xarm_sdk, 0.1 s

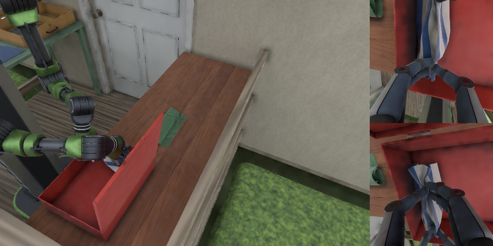R 584 97 109, 4 15 -99, 8 -99 -14, 0, tips 0 -15 143, 12 -2 144, -12 -2 146. L 457 88 108, 15 21 -97, 11 -97 -20, 0, tips 0 10 143, 12 -5 147, -12 -11 144. Base. Camera 1065 -295 973, -31 61 -73, 87 49 4
right.set_servo_cartesian([584.4, 97.0, 108.5, -171.7, -3.0, 4.4])
right.set_gripper_position(0)
right.move_thumb(0.0, -15.3, 143.2)
right.move_index(11.5, -1.9, 144.5)
right.move_middle(-11.5, -1.8, 145.9)
left.set_servo_cartesian([456.7, 88.1, 107.6, -168.6, -9.6, 4.4])
left.set_gripper_position(2)
left.move_thumb(0.0, 9.5, 142.8)
left.move_index(11.5, -5.2, 146.6)
left.move_middle(-11.5, -10.6, 144.2)
base.move(0.0, 0.0, 0.0)

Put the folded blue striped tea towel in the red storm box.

right.set_servo_cartesian([587.6, 54.0, 71.2, -163.9, -2.7, 4.6])
right.move_thumb(0.0, -6.4, 140.0)
right.move_index(11.5, -8.2, 140.7)
right.move_middle(-11.5, -11.7, 140.6)
left.set_servo_cartesian([459.2, 44.2, 71.5, -161.0, -9.7, 4.1])
left.set_gripper_position(0)
left.move_thumb(0.0, 0.4, 138.3)
left.move_index(11.5, 6.7, 140.3)
left.move_middle(-11.5, -5.8, 142.3)
base.move(0.0, 0.1, 0.0)
